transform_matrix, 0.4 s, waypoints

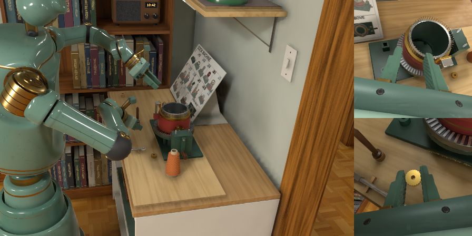R 443 129 72, 58 49 -65, 65 -76 -1, 23. L 530 180 240, 71 -28 -65, -37 -93 0, 35. Base. Camera 282 -1269 882, 20 85 -48, 98 -20 6
right matrix: 0.502 0.646 0.576 0.443 0.419 -0.764 0.491 0.129 0.757 -0.005 -0.654 0.072; gripper: 0.023
left matrix: 0.602 -0.371 0.707 0.530 -0.243 -0.928 -0.281 0.180 0.761 -0.002 -0.649 0.240; gripper: 0.035
base: 0.000 0.000 0.000

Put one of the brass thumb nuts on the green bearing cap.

right matrix: 0.559 0.532 0.635 0.494 0.344 -0.846 0.407 -0.002 0.754 -0.009 -0.656 0.143; gripper: 0.000
left matrix: 0.602 -0.371 0.707 0.530 -0.243 -0.929 -0.280 0.180 0.761 -0.003 -0.649 0.240
